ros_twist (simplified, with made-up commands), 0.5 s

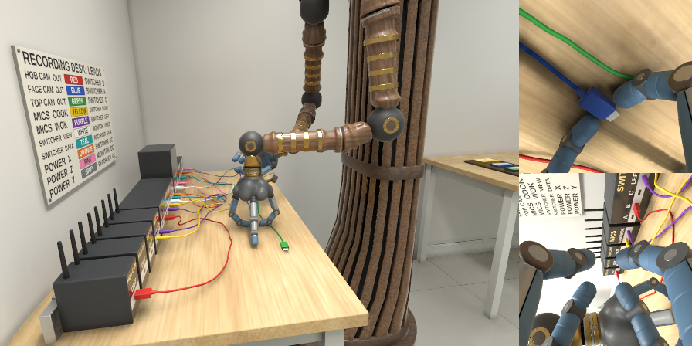R 440 0 176, 85 50 -16, -46 56 -69, 38, tips 0 -28 179, 29 0 179, 0 29 179, -28 0 179. L 417 177 0, 0 -1 -100, -99 12 0, 30, tips 0 25 162, 146 0 157, 0 -24 162, -146 0 158. Base. Camera 526 1141 436, -13 -96 -25, -99 14 -3

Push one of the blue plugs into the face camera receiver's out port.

right_twist: {linear: {x: 0.000, y: 0.000, z: 0.000}, angular: {x: 0.00, y: 0.00, z: 0.00}}
right_gripper: {position: 0.037}
right_thumb: {thumb_x: 0.000, thumb_y: 0.000, thumb_z: 0.000}
right_index: {index_x: 0.000, index_y: 0.000, index_z: 0.000}
right_middle: {middle_x: 0.000, middle_y: 0.000, middle_z: 0.000}
right_ring: {ring_x: 0.000, ring_y: 0.000, ring_z: 0.000}
left_twist: {linear: {x: 0.000, y: 0.000, z: 0.000}, angular: {x: 0.00, y: 0.00, z: 0.00}}
left_gripper: {position: 0.014}
left_thumb: {thumb_x: 0.000, thumb_y: -0.013, thumb_z: -0.001}
left_index: {index_x: 0.000, index_y: 0.000, index_z: 0.000}
left_middle: {middle_x: 0.000, middle_y: 0.013, middle_z: -0.001}
left_ring: {ring_x: 0.000, ring_y: 0.000, ring_z: 0.000}
cmd_vel: {linear: {x: 0.000, y: 0.000}, angular: {z: 0.000}}
